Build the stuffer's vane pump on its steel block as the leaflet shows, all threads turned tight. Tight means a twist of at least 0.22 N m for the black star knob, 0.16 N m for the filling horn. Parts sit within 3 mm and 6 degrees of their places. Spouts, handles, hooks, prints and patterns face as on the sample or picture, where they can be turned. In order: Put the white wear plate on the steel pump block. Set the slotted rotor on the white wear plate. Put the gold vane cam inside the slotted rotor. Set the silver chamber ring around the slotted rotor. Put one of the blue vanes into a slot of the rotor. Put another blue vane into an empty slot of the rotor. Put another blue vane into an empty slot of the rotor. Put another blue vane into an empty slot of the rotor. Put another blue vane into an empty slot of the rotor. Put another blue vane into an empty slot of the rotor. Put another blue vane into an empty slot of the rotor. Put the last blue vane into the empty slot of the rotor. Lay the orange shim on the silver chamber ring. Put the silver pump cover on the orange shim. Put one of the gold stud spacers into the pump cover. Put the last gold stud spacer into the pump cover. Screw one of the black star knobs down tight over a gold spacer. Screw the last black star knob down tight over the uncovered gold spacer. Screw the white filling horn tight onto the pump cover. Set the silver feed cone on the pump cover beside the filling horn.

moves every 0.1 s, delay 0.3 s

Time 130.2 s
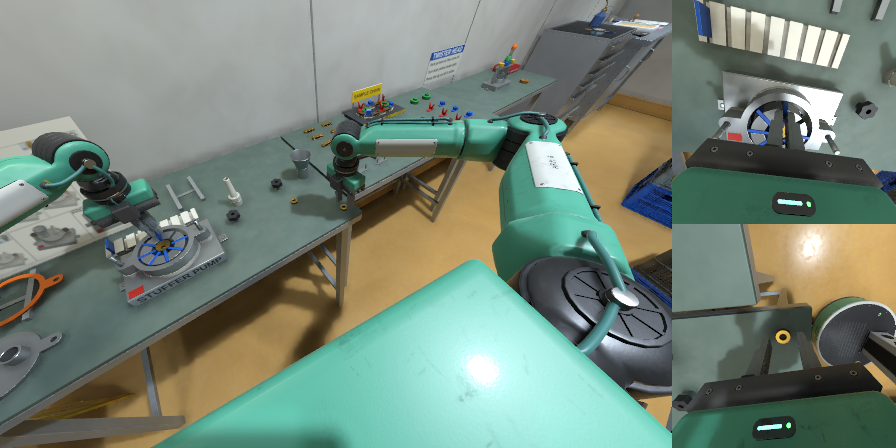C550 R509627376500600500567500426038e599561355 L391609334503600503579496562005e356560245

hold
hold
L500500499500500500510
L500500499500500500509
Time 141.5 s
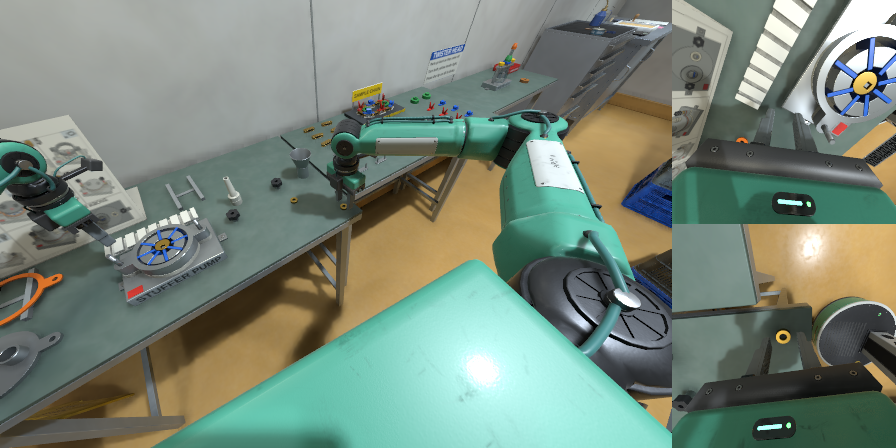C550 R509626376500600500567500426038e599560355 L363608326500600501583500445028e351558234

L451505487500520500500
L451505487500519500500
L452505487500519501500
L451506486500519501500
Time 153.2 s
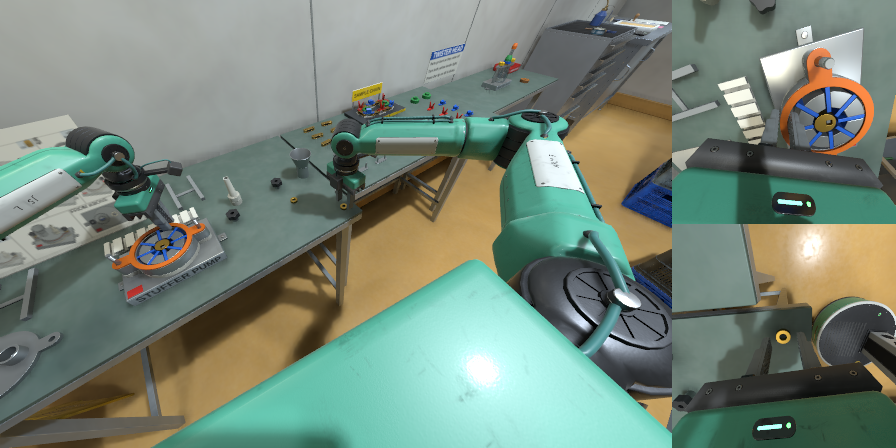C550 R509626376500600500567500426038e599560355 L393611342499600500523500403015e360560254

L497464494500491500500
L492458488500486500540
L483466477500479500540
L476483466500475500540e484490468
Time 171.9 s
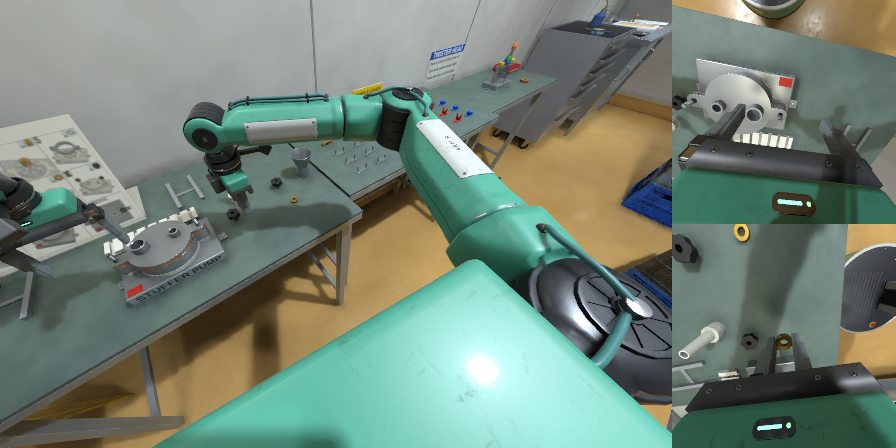C550 R440606350500600499562499421023e535551362 L385591306500600500422500438110e349552221

R458488484501501501500
R473498489
R487506494
R497507498500501501500
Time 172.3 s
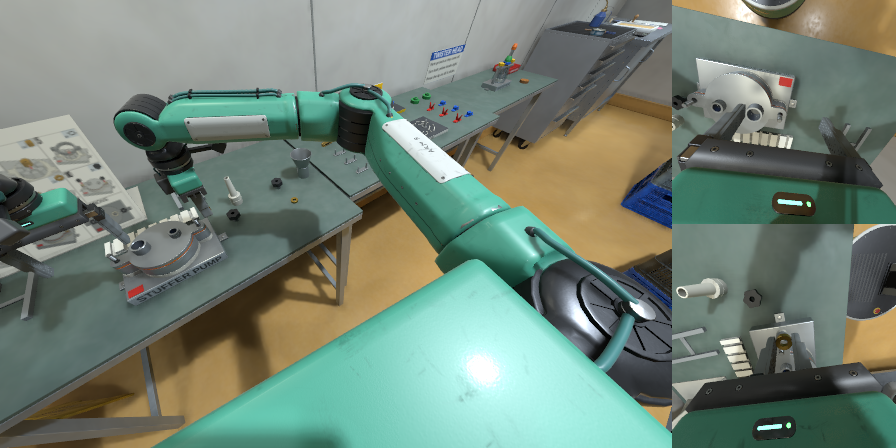C550 R420601342500600498561499421023e515549355 L385592306500600500422500438110e349553221

R501502500
hold
hold
hold
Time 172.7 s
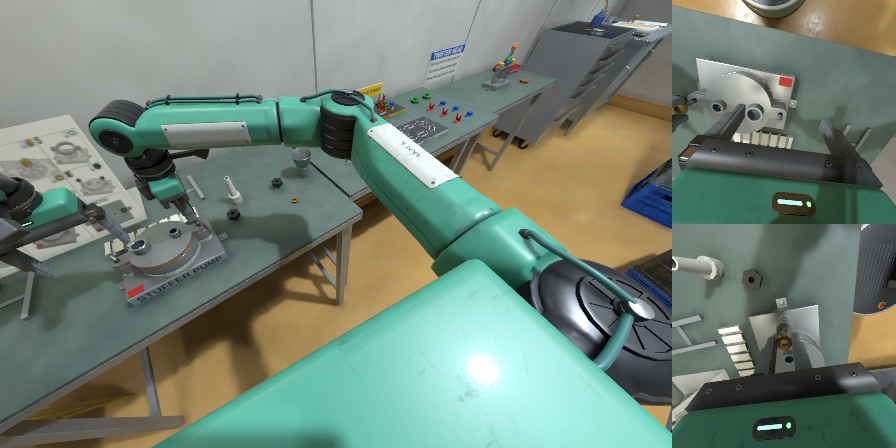C550 R415603340499600499560499420022e507550351 L385592306500600500422500438110e349553221

hold
R502499500
R503499500
hold
hold
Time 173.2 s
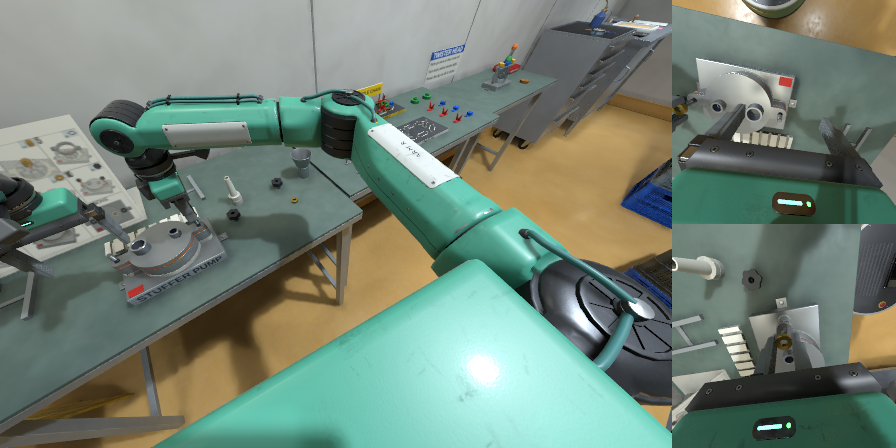C550 R415602340499600499560499420022e507550351 L385592306500600500422500438110e349553221

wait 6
R501499500
R501500500
R501501500500500499500
R501502500
R501503499
R502504499
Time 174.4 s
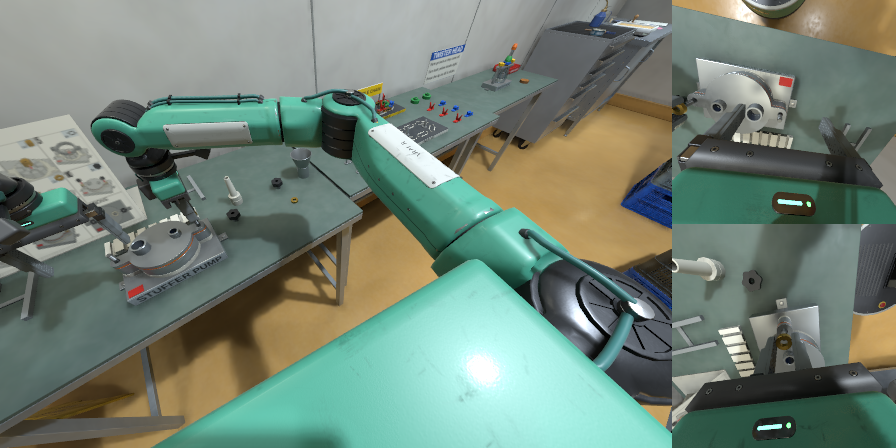C550 R415603340499600498560499420022e508550352 L385592306500600500422500438110e349553221

R502504499
R502504500
R501505500
R501505500
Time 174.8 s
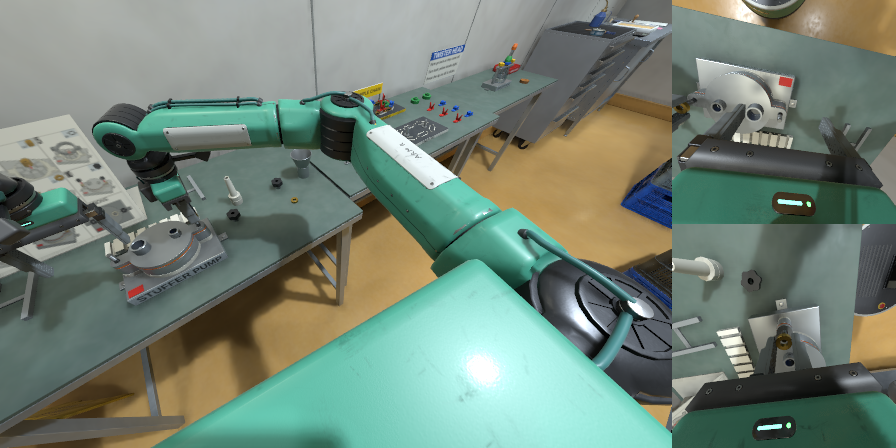C550 R415604340500600498560499420022e507551351 L385592306500600500422500438110e349553221

R501505499
R502505499
R502505499
R502505500
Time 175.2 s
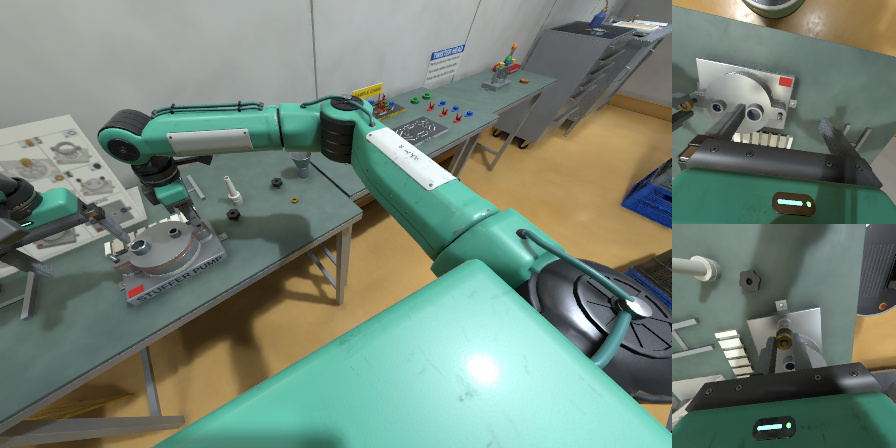C550 R415607340500600498560499420022e507552351 L385592306500600500422500438110e349553221

R501505500
R501505500
hold
R502501499
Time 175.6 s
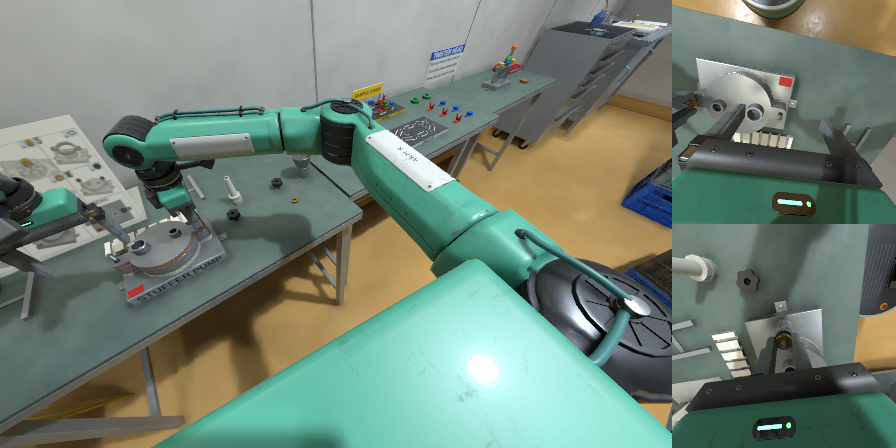C550 R415609340500600498560499420023e507554351 L385592306500600500422500438110e349553221

hold
hold
R501499500500500500510
R501499500500500500507
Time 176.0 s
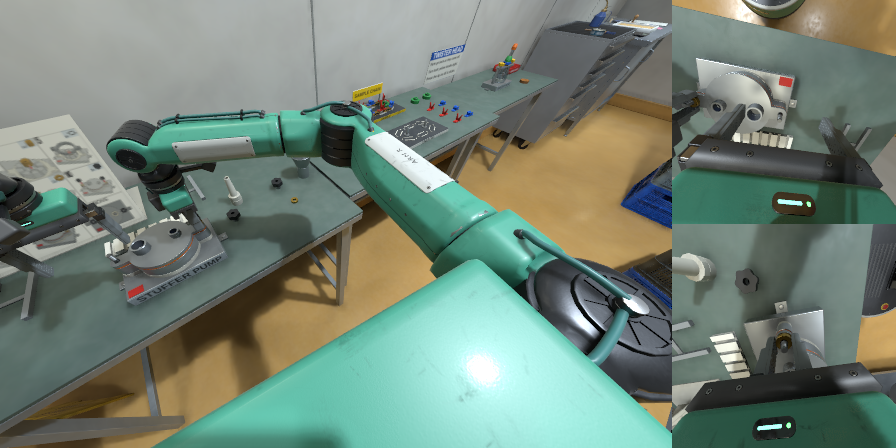C550 R415611340500600499560499420022e507555351 L385592306500600500422500438110e349553221

hold
hold
hold
hold
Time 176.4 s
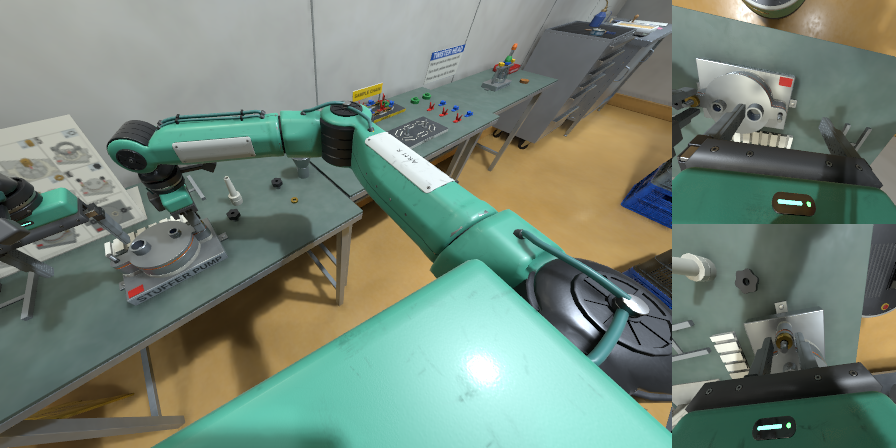C550 R415611340500600499560499420029e507555351 L385592306500600500422500438110e349553221

R502490499e498493499
R504481499e501487500 L503499500500500500460
R514469496 L509501503500501501460
R527465492 L518503507500501501460
R542472489 L531507514500501500460
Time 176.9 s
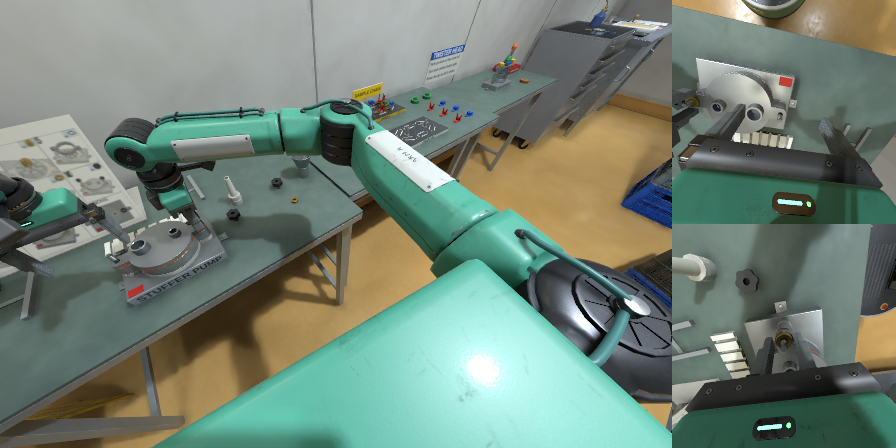C550 R415609340500600499560499420029e507554351 L385592306500600500422500438110e349553221

R552485486 L543510519500501500476
R556492484 L549512522e513503542
R556493484499500500500 L550511523500501500500e516501544
R556494483 L550511523e519502545
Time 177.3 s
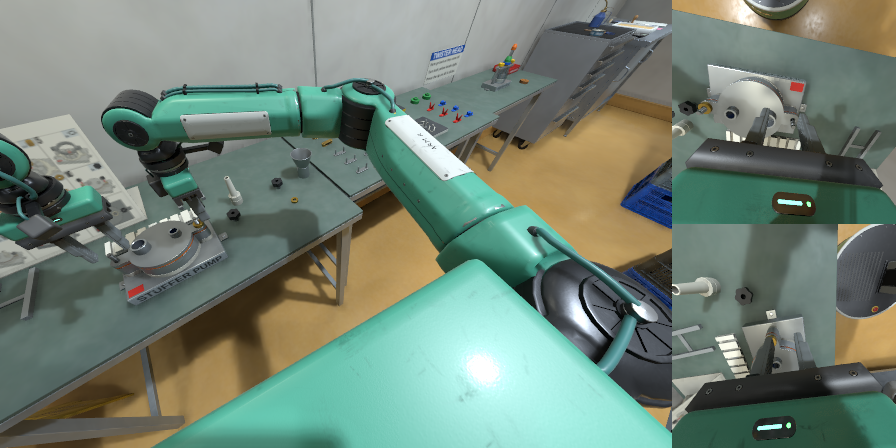C550 R427597337500600499560500420029e516547356 L393594310500600500421500439038e350553227

R557494483 L551512522500501500500
R557494483e546498507 L551512523
R557494484e545496504 L550513524501502500500
R556494483e545497502 L547513527
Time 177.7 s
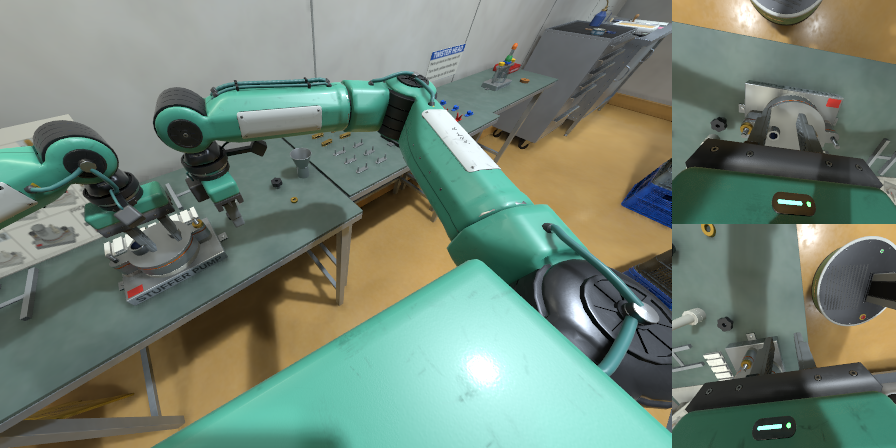C550 R450594331499600499560500420029e535546361 L413599320499600500420499440038e356554245

R556494483499500499500e546499500 L545513530
R555494483 L540512535500501500500
R550496485 L536513539500502500500
R536503489 L532513543
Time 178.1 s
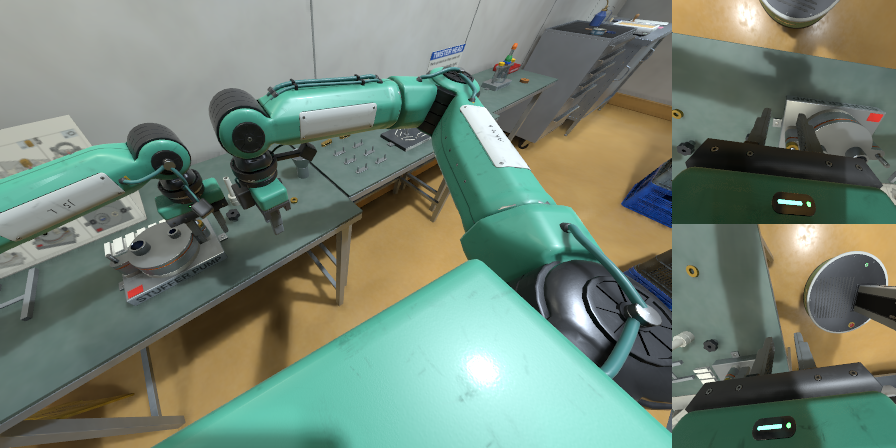C550 R472591324499600499560500420029e553545364 L433605331499600500419499441038e366556263

R519509493 L529513546
R506508496 L526512546501501499500
R501503498 L526513546
L526512546501502500500
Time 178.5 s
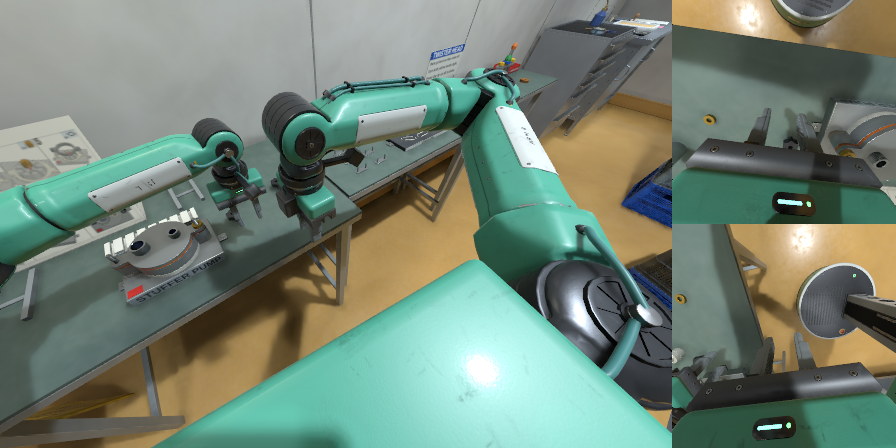C550 R490591320499600499560500420029e570545363 L447611348499600499418499443038e381559279

L527512546
L526512545
L523512540501501500500
L515513527
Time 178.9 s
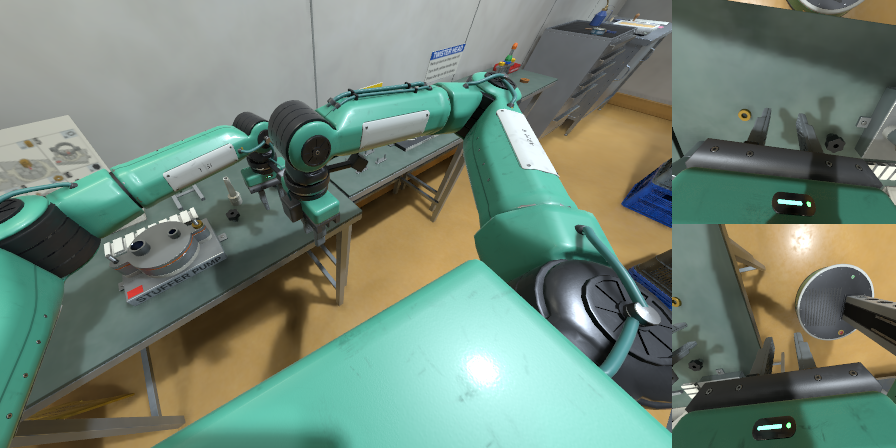C550 R491593319500600498560499420029e572547362 L459616368500600499417499444038e400562292

L506513513502501500500
L500509504
hold
hold
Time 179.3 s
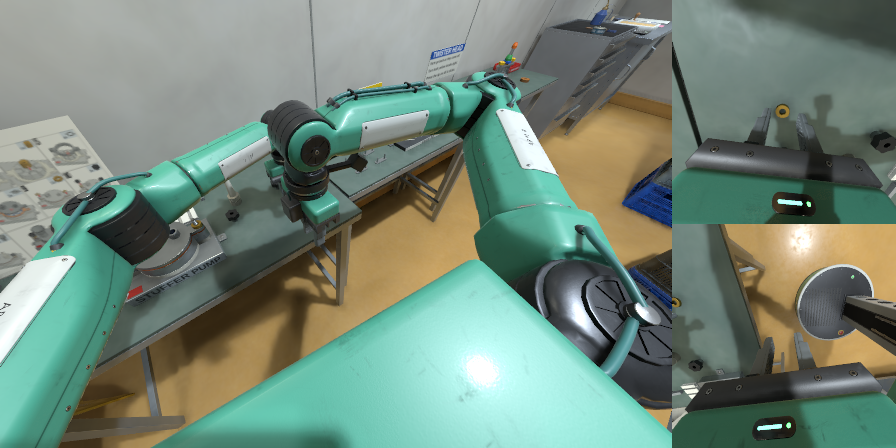C550 R491593319500600498560499420029e571547362 L467622382500600499416499445038e422564300

hold
hold
hold
R498500498 L498499498
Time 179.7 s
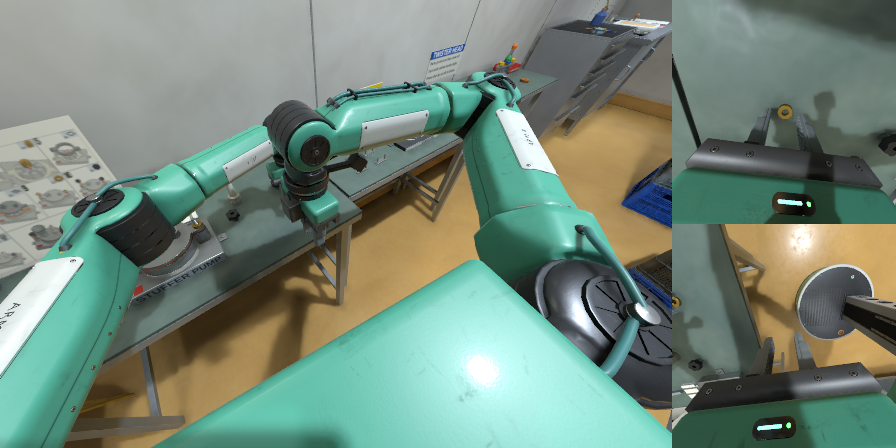C550 R491593319500600498560499420029e572547362 L467624383500600500416500446038e424565300

hold
R498499498
hold
hold
hold
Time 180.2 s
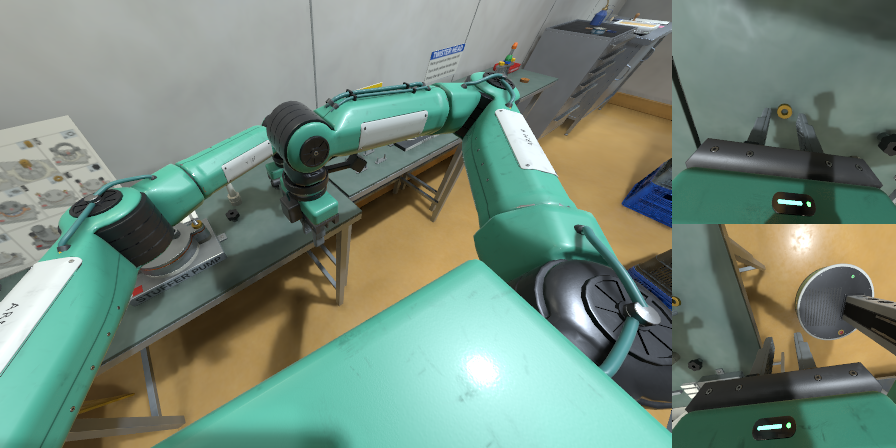C550 R490593319500600498560499420029e571547362 L467624383500600500416500446038e423565300

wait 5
L499501498
L499504498
L499508498
L500509498
L500508498
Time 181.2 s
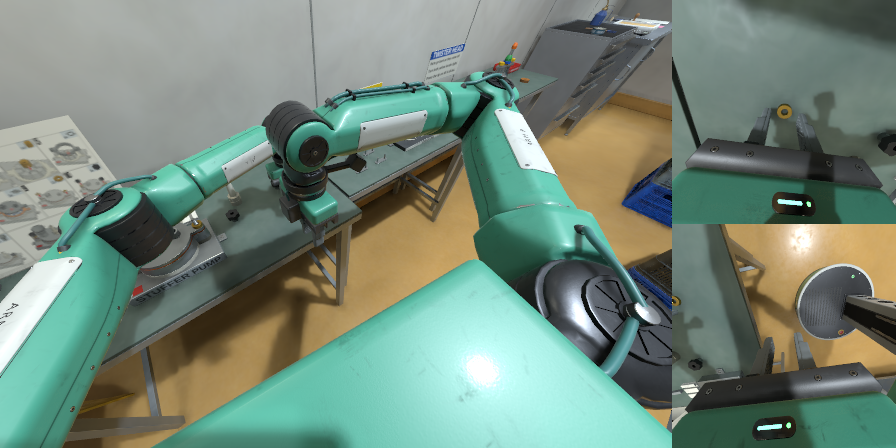C550 R490593319500600498560499420029e571547362 L467624383500600500416500446038e423565300

L500505498
hold
L500500499
L500499499500500500462
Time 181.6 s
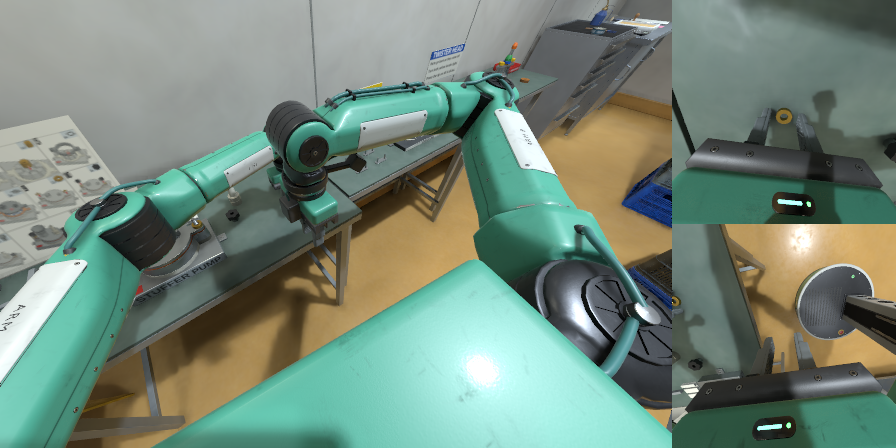C550 R490593319500600498560499420029e571547362 L467628383500600500416500446038e423567300

hold
hold
hold
hold
